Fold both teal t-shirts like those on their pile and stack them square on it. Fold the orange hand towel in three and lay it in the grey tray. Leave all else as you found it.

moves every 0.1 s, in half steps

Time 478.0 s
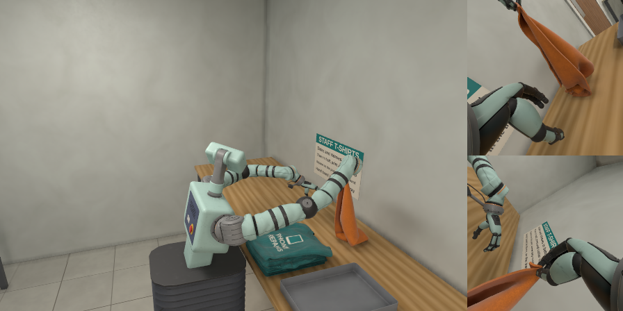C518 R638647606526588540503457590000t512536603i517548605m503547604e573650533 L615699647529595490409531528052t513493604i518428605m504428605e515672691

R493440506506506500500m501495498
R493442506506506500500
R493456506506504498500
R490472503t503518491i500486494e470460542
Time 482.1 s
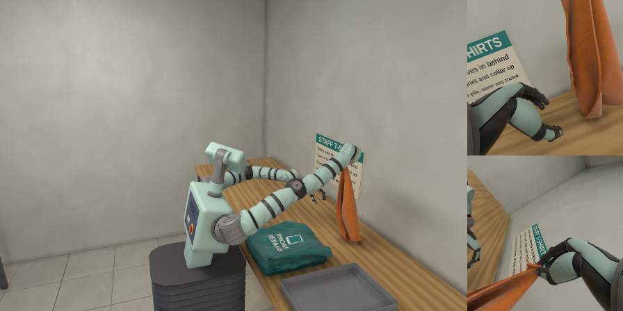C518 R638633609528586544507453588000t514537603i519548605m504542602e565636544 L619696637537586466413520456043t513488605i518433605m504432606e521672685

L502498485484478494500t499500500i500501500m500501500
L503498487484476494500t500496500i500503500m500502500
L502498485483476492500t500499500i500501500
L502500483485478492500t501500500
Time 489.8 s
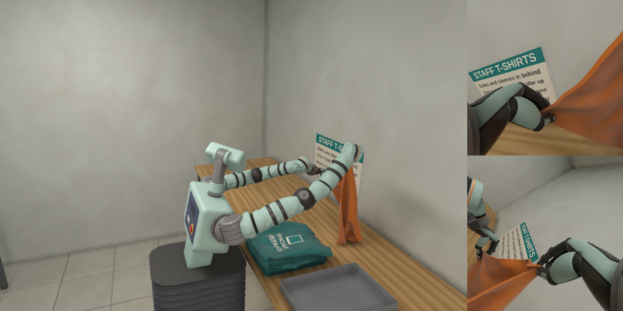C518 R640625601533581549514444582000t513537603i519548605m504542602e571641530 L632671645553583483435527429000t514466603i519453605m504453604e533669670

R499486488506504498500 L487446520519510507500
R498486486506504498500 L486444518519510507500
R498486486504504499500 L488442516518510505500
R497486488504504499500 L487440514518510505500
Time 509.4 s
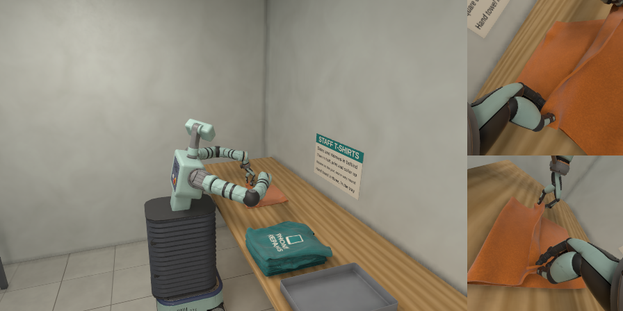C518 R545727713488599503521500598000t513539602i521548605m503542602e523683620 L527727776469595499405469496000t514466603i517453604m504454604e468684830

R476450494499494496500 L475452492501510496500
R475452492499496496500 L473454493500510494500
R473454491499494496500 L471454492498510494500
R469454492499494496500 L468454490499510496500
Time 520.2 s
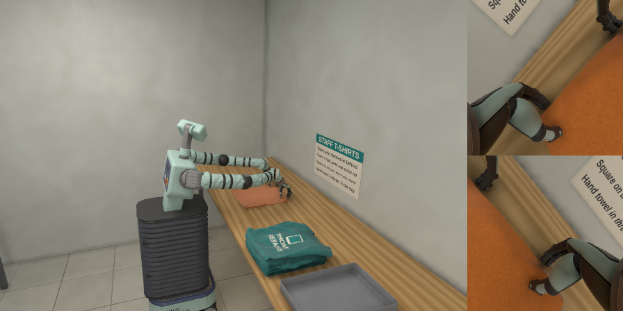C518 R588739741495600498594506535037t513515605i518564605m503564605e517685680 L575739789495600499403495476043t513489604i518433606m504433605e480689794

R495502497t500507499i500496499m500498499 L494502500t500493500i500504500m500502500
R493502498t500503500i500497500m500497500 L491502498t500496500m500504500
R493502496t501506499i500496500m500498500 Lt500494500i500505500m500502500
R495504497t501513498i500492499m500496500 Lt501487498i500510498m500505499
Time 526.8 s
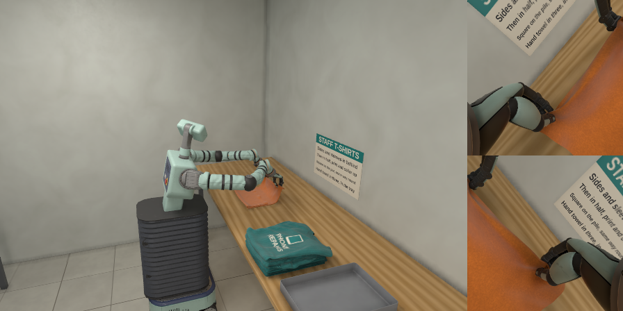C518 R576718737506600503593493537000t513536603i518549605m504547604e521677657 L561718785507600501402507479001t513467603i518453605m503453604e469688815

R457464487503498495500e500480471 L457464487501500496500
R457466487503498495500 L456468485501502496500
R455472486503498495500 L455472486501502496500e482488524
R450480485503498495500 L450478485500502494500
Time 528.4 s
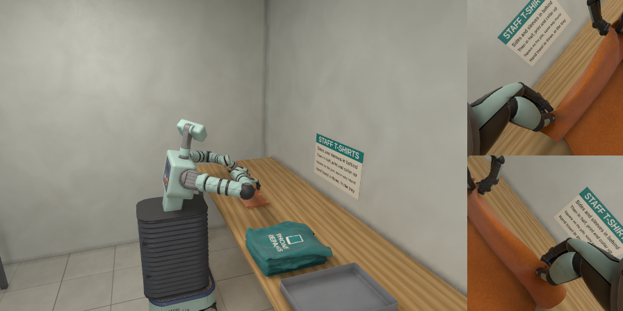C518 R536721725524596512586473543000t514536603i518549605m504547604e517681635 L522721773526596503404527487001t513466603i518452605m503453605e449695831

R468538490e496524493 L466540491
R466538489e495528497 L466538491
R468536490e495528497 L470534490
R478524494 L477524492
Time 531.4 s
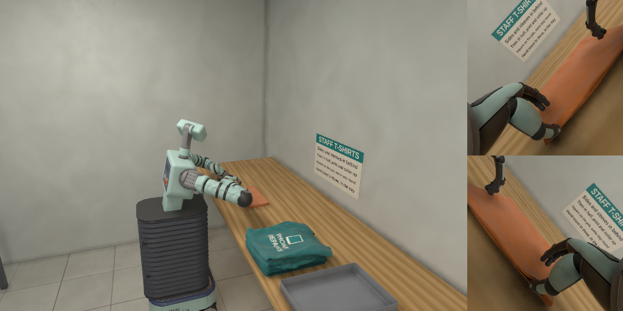C518 R518732717520597511587477544039t512514605i518565605m504566605e515690631 L504732765524597503404524488038t512486605i518435605m503435605e443706830

R494496493i500505500m500505500 L494494493i500495500m500495500e508494500
L497496497
hold
hold
Lt501501500
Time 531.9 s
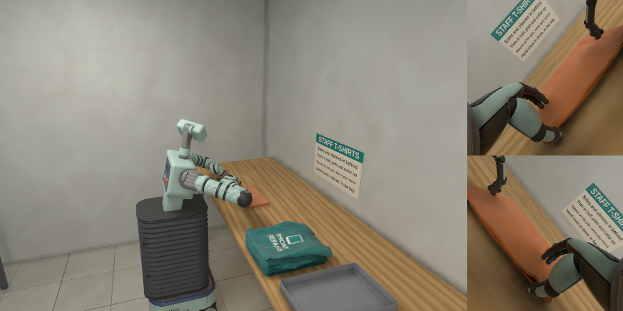C518 R518732716520597511587477544049t512509605i518570605m504570605e514689631 L503732765523597503404523488048t512491604i518430605m503430605e444705830

R499496498500498500500t500499500i500501500m500501500
R499496496500494500500
R500496492500488500500t500498500i500502500m500502500 L499496498499502498500t500501500
R501498489500482500500t500497500i500503500m500502500e491476467 L499498498501502496500
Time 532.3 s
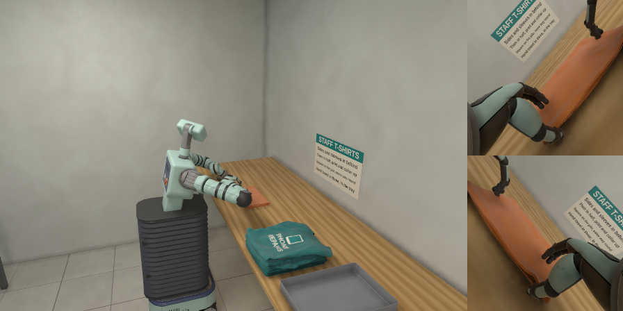C518 R518732715520597512583477550051t512508605i518571605m504572605e514688628 L504732765524597503404524488049t513492605i518430605m503430605e443705830

R505498486500478500500m500502500 L499498498501500496500
R505500486500476500500t500497500i500503500m500503500 L499500498
R505500488500476500500t500497500 L499502498499500496500
R506502490502476499500i500502500m500502500 L500502500
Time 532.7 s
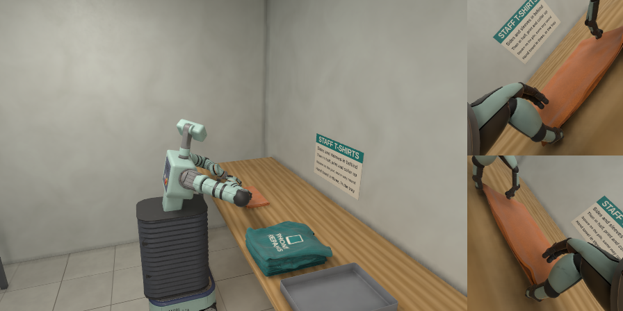C518 R520733713517597515573477565057t512504605i518575605m504575605e510682620 L504733764527596503404527488049t513492605i518430605m503430605e443706830

R506504492502476499500 L501504502501500498500
R505510495500478500500m500501500 L502510501
R503516495501482502500 L502516499
R501514498501488502500 L502514499
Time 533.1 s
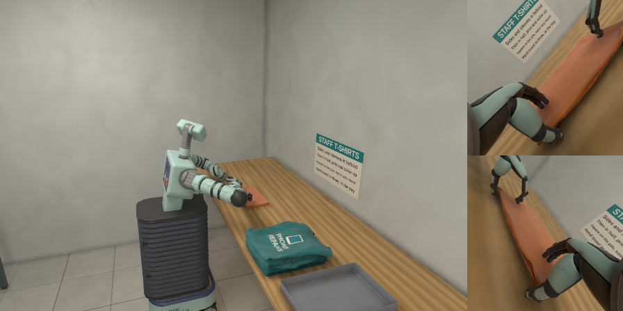C518 R521736712514597518562477575059t512503605i518575605m504575605e507680614 L505736765527596503405528488049t513492605i518430605m503430605e442708829

R502508499500494500500 L500508500
R500502500
L498498501
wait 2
R498500501 L500498500501500502500
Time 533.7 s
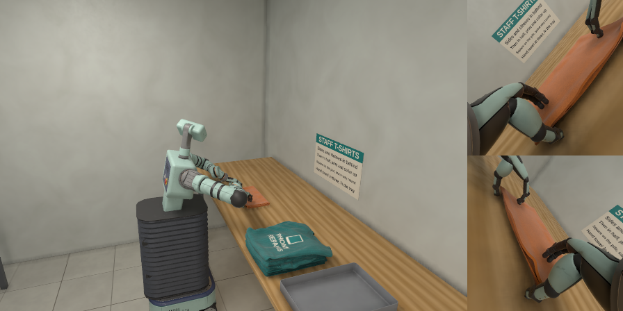C518 R521737712514597518561477576059t512503605i518575605m504575605e507681614 L505737765527596503404527489049t513492605i518430605m503430605e441708829

R498502501496500501500 L500500500499500504500
R498502501495500504500 L499500498498500507500
R501502502495500504500 L498500501500500506500
R501502502t501502500i500499500m500499500 L498500501499500504500t500497500i500502500m500501500
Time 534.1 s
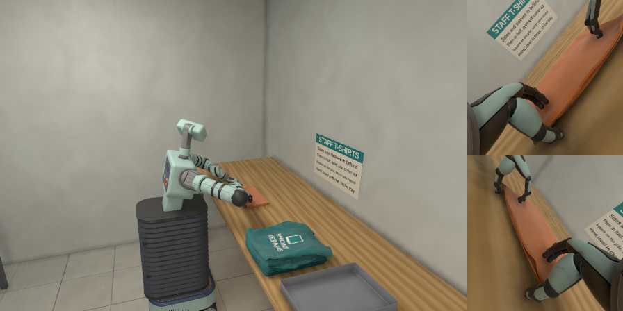C518 R522738712512598515561481577060t512503605i518575605m504575605e508680615 L505738765523597503403523488049t513492605i518430605m503430605e442708829

R499502502t501510500i500494500m500497500 L500498500t500493500i500505500m500502500
Rt501517500i499489500m500494500 L502498499t500499500i500501500m500501500
R501502502t502526497i499484499m500491499 L502500499t500492500i500505500m500504500
R503500503t501519497m500491499 L502500499t500499500i500502500m500502500
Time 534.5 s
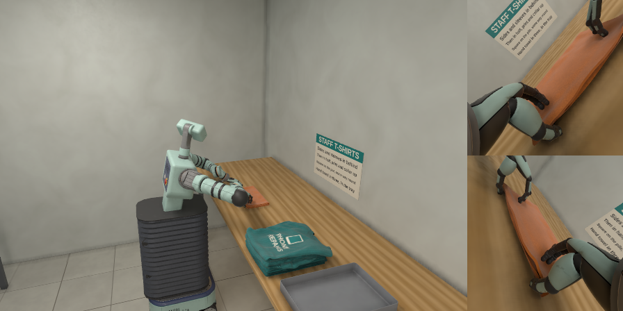C518 R522739712512598515561481577032t513521604i517564605m504569605e508681616 L506738765522597502403522488040t513486605i518434605m503433605e442708829

R501500502t500492500i500503500m500499500 L502500499t500496500i500503500
R499500502t499487502i501506501m500499501 L502500499t501489498i500508499m500504499
R501500502i501507500 Lt501479495i499514497m500507498
Rt499497500i501502500m500496500 L502500499t502476493i499516496m500509498
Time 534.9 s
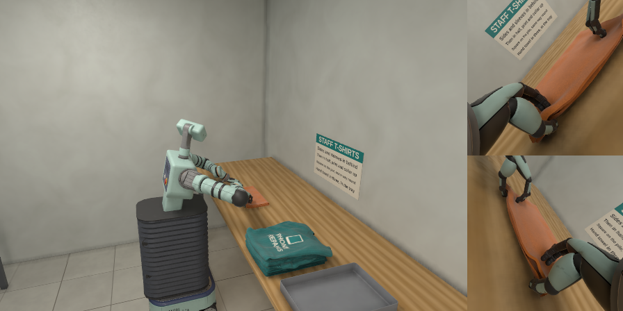C518 R522738713512598515561481577039t513515605i518567605m504567605e509681616 L506738765522597502403522488019t514473602i517444604m503438604e443708829

R501502502t499497500m500496500 L502500501t501484495m500508499
R501502502t499500500i500499500m500499500 L502500499t500493498i500508499m500506500
R501500502t500510499i500494500m500498500 L500500500t499500501i500504500m500503501
R503502503t501520496i499489498m500495498 L500500500t499501501
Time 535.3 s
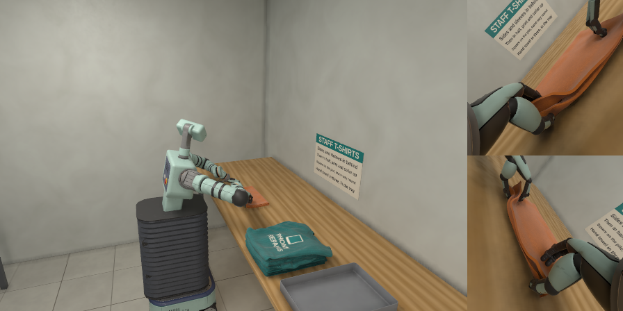C518 R523739713512598515561481577037t513516604i518566605m504565605e509681617 L507739765522597502403523488008t514466601i517447604m503443604e443708829

Rt502526493i499484497m500492498 L502502499t499502502
R501498502t502521493i499485496m500492498 L502502501t499502501i500502500
R501498502i500488497m500492499 Lt499503502i500500501
R501500502t500508497i500490497m500493499 L502500499t500498499i500503500m500502500
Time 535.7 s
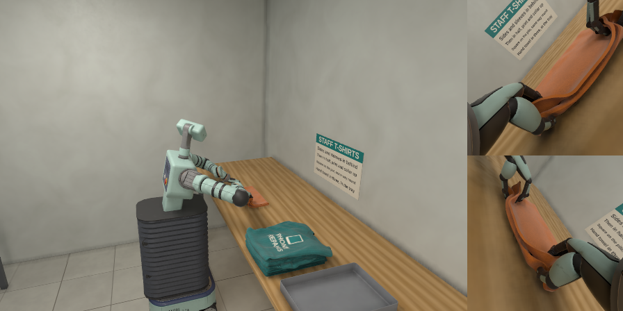C518 R523739714512598515561481577007t515537600i517555604m504557603e509681618 L508739765523597502403523488011t513471603i517449604m503445604e443708829

R501502502t500508497i500489497m500494499 L502502501t500495499
Rt500509497m500494499 L502502501t501488496i500507498m500504500
R501502502t500510496i500489497m500494499 Lt501485494i500509497m500505499
R502502501m500494499 L502502501t502483493i500511496m500506498
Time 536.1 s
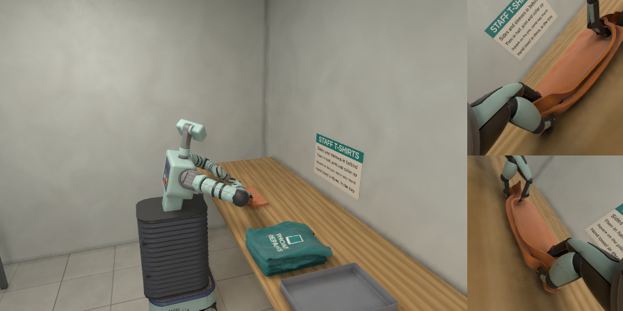C518 R524739715512598515561481577005t515537600i518554604m504555604e510682618 L508739765523597502403523488006t514468602i517451604m503447604e443708829

R502502501t501510496i499488497m500494499 Lt502483493m500506498
Rt501511496 L502504501i499511496
R502502501i499488496m500494498 Lt501483493m500505499
R502502501t501513495i500487496m500493498 L502502499i499512496m500505499
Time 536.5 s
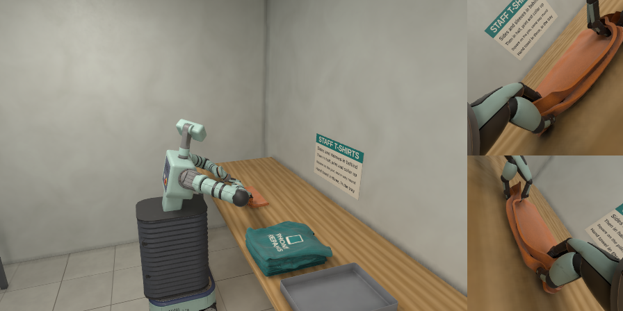C518 R524739715512598515561481577004t514537601i517553604m503554604e510682618 L509739765523597502403523488005t513467603i517451604m503449604e443708829

Lt502482492m500506498
Li500513495
Rt501514494 Lt502481492
Ri499487495 Lm501506498
Rm500493498
Li500513495
Ri500486495
R500502500
hold
Rm501493497 Lt502480491m500506498
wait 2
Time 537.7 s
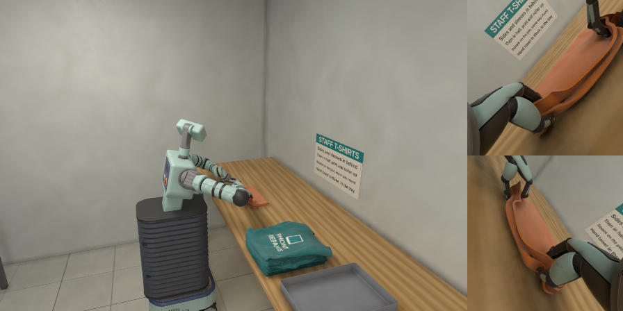C518 R524739715512598515561481577004t515537601i518553605m504553605e510682619 L509739765523597502403523488004t513468603i516452604m503450604e443708828

R505490503 L505490503501500502500
R512476505 L509476504501498504500
R519460507 L518460505500498506500i500514494
R525446508 L525446508500500506500
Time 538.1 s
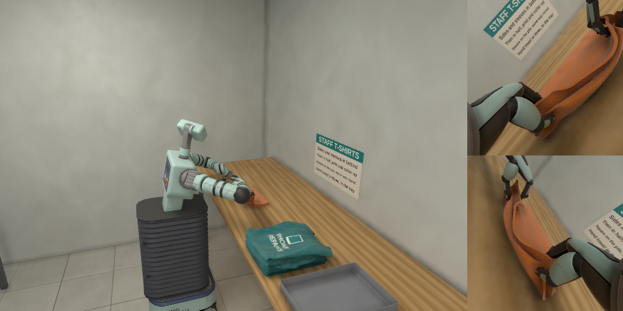C518 R528733717512598515561481577004t515537601i518553605m504553605e511678619 L512733766519598502403519488003t513467603i516452604m503451604e446705828

R529444508499500502500 L527442509500500506500
R534446511497500503500 L532446510500500506500
R539448512497500503500 L539450512499500504500
R539452514495502504500 L541452512499500504500
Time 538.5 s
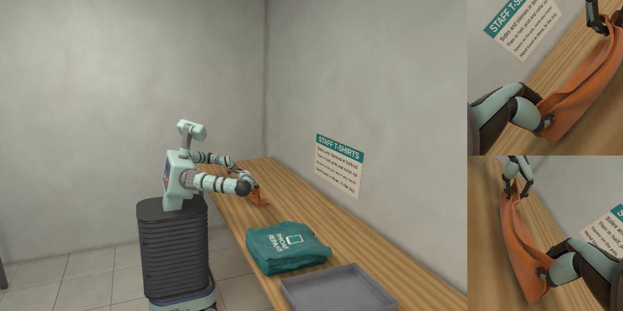C518 R536722719509599512562485577004t515537602i518553605m504553605e512669622 L520722769515599502402515488003t513467603i516452604m503451604e452696828

R537452515 L539450512499500504500
R535450513497500503500t501515493m500493497 L537450513499500504500
R535450513497502503500 L537450515501502504500
R534450518496504501500 L536450517501504504500
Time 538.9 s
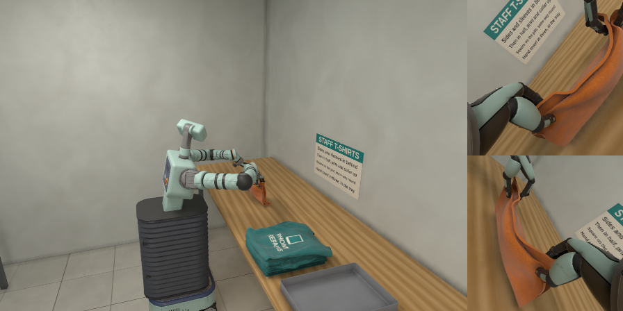C518 R544711722507599509563489576004t515536602i518553605m503553605e514662626 L529711772511599502401511489003t513467603i516452604m503451604e457689827

R529450521496504501500 L533450522499504502500
R523450523497506503500 L532450526499504502500
R511450524497506503500 L528448527499506504500
R500448523498508501500i499485495 L523448529501508502500
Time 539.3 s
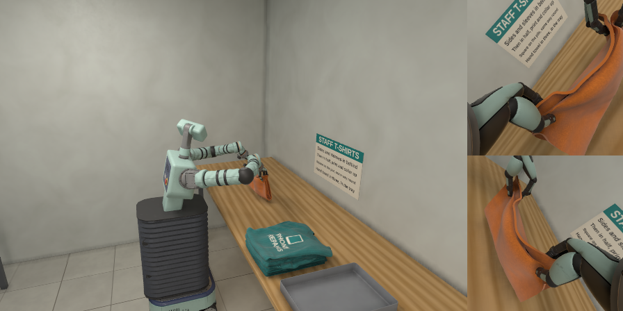C518 R549701727505600506567492574004t515536602i518553605m503553605e516657633 L536700778508600501401508493003t514467603i516452604m503451604e460682826

R491450527498512501500e503464534 L517450533500510500500
R486450533498514501500 L515450537501512502500
R481452536498514501500t501516493 L512452542501514502500
R480454541498514501500m500492497 L508454543500516500500
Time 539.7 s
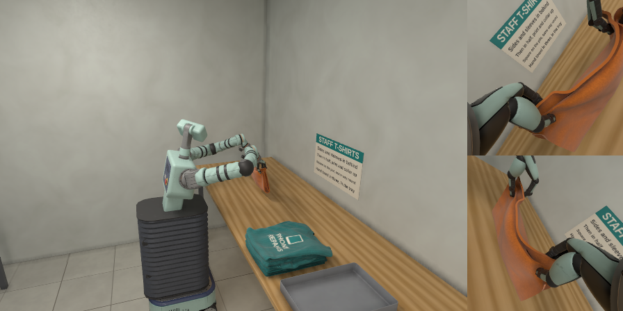C518 R546690735505600504574494567004t514536602i518552605m503553605e516648642 L540690786506600500400506503003t514467603i516452604m503452604e459677828

R479458543500516500500 L506456544500518500500
R477460544500518500500 L505458546501518502500
R475462546498518501500i499485494 L505462546501518502500
R476464548498520501500t502517492 L505464546501518502500
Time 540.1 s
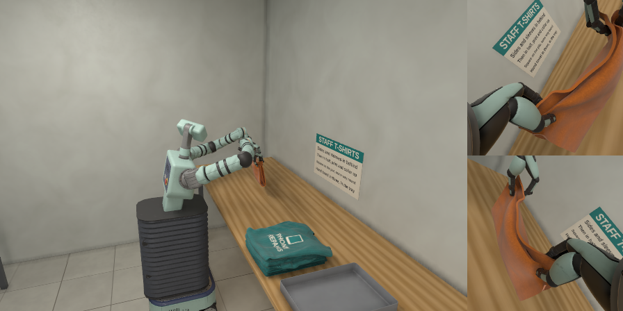C518 R541682745504600502583495556004t513536602i518552605m503552605e515641654 L541682797505600499402505518003t514467603i516452604m503452604e457674829

R476468548500520500500 L505468546501518502500
R474470549501518502500 L504470545502518501500
R470474550499518502500 L504472545502518501500
R470474550499520502500 L503474543501520502500m500505498
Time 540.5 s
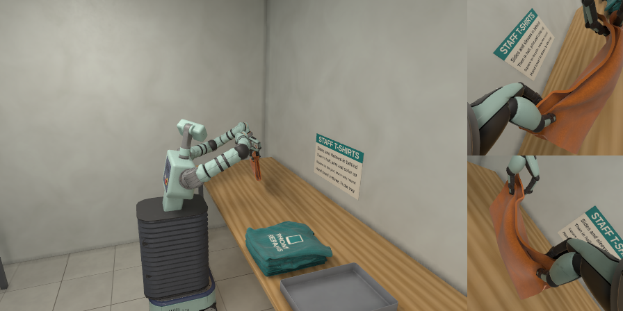C518 R535676757502600501590498543004t512536602i517552605m503552605e511634669 L543676808503600499405503532003t515467603i516452604m503452604e458671829

R468476550501520502500 L503476541501520504500
R468480548500520500500 L503480541503518503500
R468482548501520502500 L503482541502518501500
R467486546501518502500 L500484537502518501500
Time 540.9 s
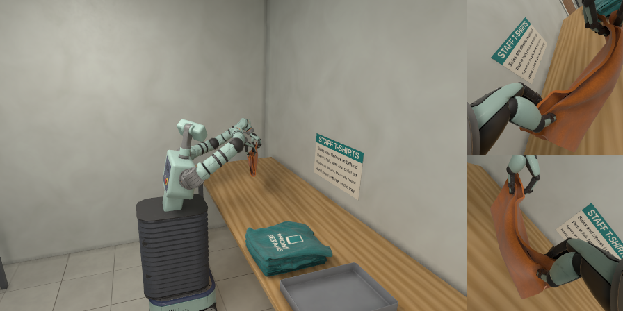C518 R528673769500600500596500528004t512536602i517552605m503552605e504629684 L544673818500600499411501546002t515467603i516452604m503453604e461666826

R475490536501514502500 L499490527502514501500
R483492521500508500500 L498494515502508501500
R490494507500504500500 L499494504
R496496499 Lt500480491
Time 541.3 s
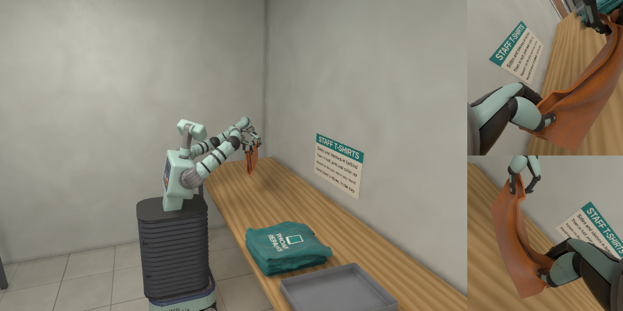C518 R525672773499600499597501522004t511536602i517552605m503552605e499628692 L544672821499600500414500551002t515467603i516452604m503453604e463664824

L497496497502500499500
R499498496
Li501515494
L497496497
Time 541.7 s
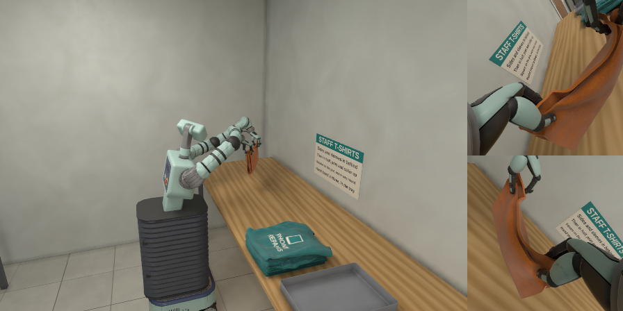C518 R525672773500600499597501523004t511536602i517552605m503552605e499629692 L544672822500600500414500551002t516467603i516452604m503453604e463664824

hold
hold
hold
hold
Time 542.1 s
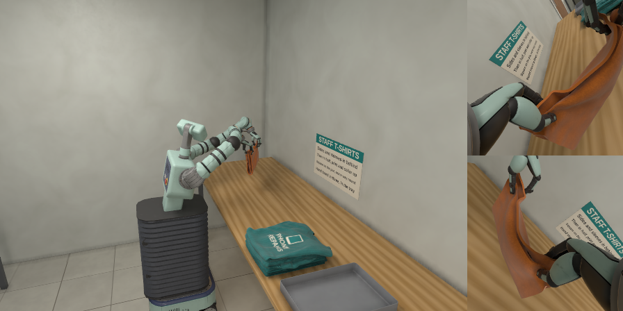C518 R525672773500600499597501523004t511536602i517552605m503552605e499629692 L544672821500600500414500551002t516467603i516452605m503453604e463664824

hold
Le501492498
Le495480504
Le490468507
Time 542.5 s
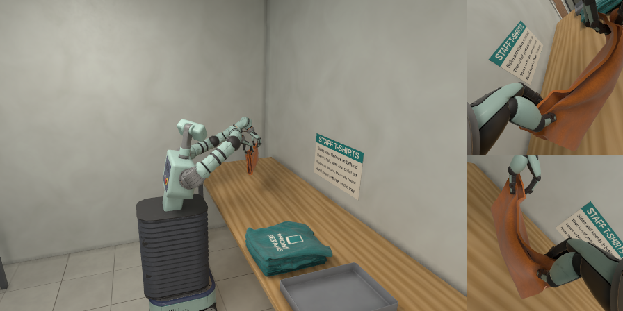C518 R525672773500600499597501523004t511536602i517552605m503552605e499628692 L544672821499600500414499551002t516467603i516452605m503453604e462662825

Le489468505
Le492470502
Le492470500
Le491470498
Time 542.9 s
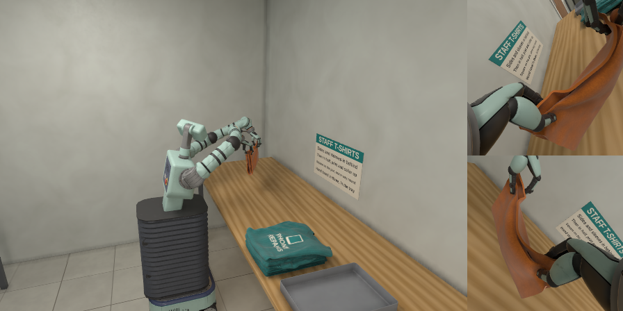C518 R525672773500600499597501523004t511536602i517552605m503552605e499629692 L544672821500600500414499551002t516467603i516452605m503453604e458655826

hold
hold
hold
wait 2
B500498498
